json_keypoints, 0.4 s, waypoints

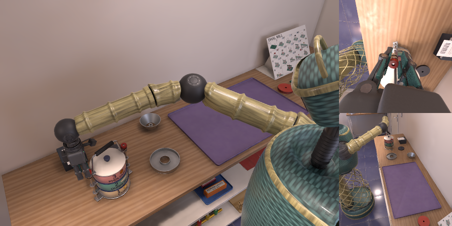R 712 424 212, -1 0 -100, 94 -34 -1, 25. Base. Camera -46 583 1087, 59 -49 -65, -65 -76 -3
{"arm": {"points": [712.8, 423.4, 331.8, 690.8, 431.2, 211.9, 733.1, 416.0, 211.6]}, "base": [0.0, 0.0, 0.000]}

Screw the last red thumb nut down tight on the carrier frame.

{"arm": {"points": [719.0, 419.8, 331.6, 698.0, 438.8, 211.7, 739.2, 401.2, 211.5]}}
